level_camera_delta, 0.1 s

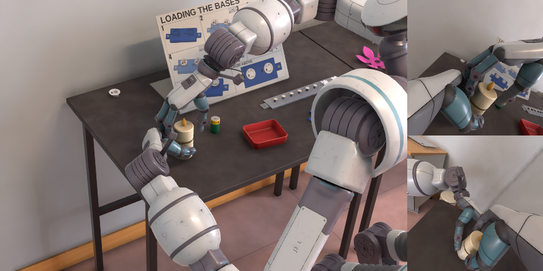R -8 1124 1481, 1 100 0, -93 1 -37, 64, tips 21 16 154, 30 100 155, 6 100 155. L -15 1179 1480, 67 49 55, 64 -1 -77, 47, tips 22 -25 153, 30 -91 154, 6 -93 154. Camera 1214, 2 61 79, 100 -4 0

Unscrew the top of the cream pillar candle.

R499501500501539501501t500500500i500500500m500501500 L500500500500500500485t502472493i500518497m500509498
